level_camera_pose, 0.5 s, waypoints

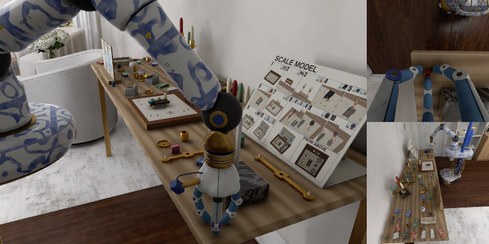R 68 452 498, 0 100 0, 11 0 99, 26, tips 0 -21 147, 18 11 147, -18 11 147. Base. Camera 1231, 0 40 92, 100 0 0
R517613374500600500511500599026t500500500i500500500m500500500 B500500500

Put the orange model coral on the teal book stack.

R517613374500600500511500599011t500509499i492496498m508496498
